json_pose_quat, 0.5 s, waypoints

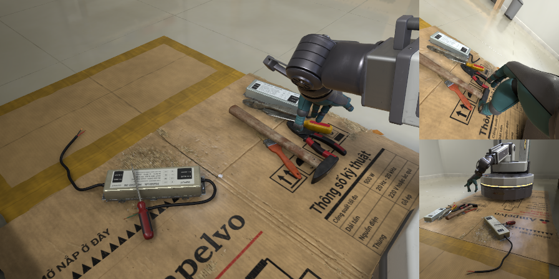R 562 -129 180, 9 3 -100, -5 -100 -3, 47, tips 15 19 122, 21 83 123, 4 78 123, -16 146 87, -37 119 84. Camera 325 434 655, 51 -53 -68, -72 -69 0
{"arm": {"position": [0.562, -0.129, 0.180], "rotation": [0.015, -0.998, 0.028, -0.046], "gripper": 0.047, "thumb": [0.015, 0.019, 0.122], "index": [0.021, 0.083, 0.123], "middle": [0.004, 0.078, 0.123], "ring": [-0.016, 0.146, 0.087], "little": [-0.037, 0.119, 0.084]}}

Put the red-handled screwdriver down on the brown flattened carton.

{"arm": {"position": [0.545, -0.179, 0.126], "rotation": [0.001, -0.998, 0.041, -0.049], "thumb": [0.015, 0.018, 0.122], "index": [0.021, 0.084, 0.124], "middle": [0.004, 0.077, 0.123], "little": [-0.037, 0.119, 0.083]}}
